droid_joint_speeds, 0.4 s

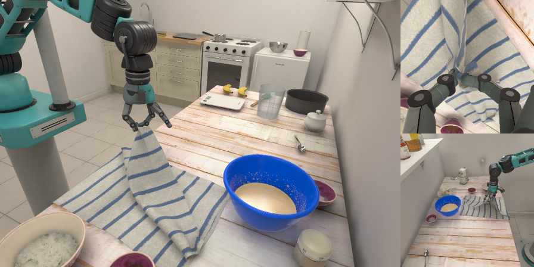R joints -91 49 70 2 63 -47, 17 591 164, 1 -3 -100, -72 69 -3, 0, tips 0 -13 123, 19 77 115, 0 0 115, -19 78 115. Camera 470 960 461, -81 -34 -48, -41 91 5

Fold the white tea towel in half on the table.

[0.12, -0.18, 0.48, 0.34, -0.21, -0.43, 1.00, 0.000, 0.000, 0.000, 0.000, 0.000, 0.000, 0.000, 0.000, 0.000, 0.000, 0.000, 0.000]
